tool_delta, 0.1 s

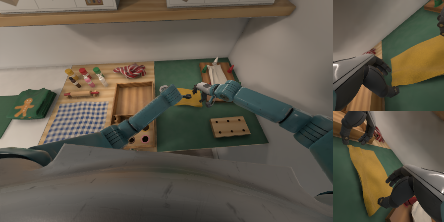R 189 558 382, -4 100 8, -47 -9 88, 48, tips 15 15 125, 21 78 126, 4 78 126. L -3 556 359, 0 100 1, 34 1 -94, 49, tips 15 -15 124, 21 -79 126, 4 -78 125. Base. Camera 603, 0 89 45, 100 0 0

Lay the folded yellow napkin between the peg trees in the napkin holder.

R500478494507500503499t500500500i500500500m500500500 L500500500500500500499t500500500i500501500m500500500 B500500500
